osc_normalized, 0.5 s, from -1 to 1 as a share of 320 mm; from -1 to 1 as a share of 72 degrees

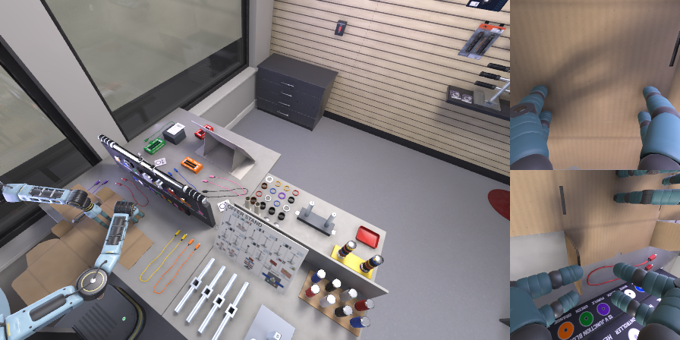R 593 -15 866, 13 49 -86, -3 87 49, 30, tips 18 -19 107, 19 27 111, -19 26 111, -19 -26 111. L 485 143 794, 1 0 -100, 0 100 0, 112, tips 18 67 131, 19 -66 131, -19 -67 131, -19 67 131. Base. Camera 481 -839 1930, 53 31 -79, 53 -85 3

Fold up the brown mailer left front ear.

[0.004, 0.164, -0.142, -0.171, -0.006, -0.024, 0.29, -0.001, -0.018, 0.008, 0.000, 0.000, 0.000, 0.000, 0.000, 0.000, 0.000, 0.000, 0.000, 0.002, 0.003, -0.002, 0.000, 0.000, 0.000, -0.83, 0.000, 0.000, 0.000, 0.000, 0.000, 0.000, 0.000, 0.000, 0.003, 0.000, -0.003, 0.002, 0.000, 0.000, 0.000]
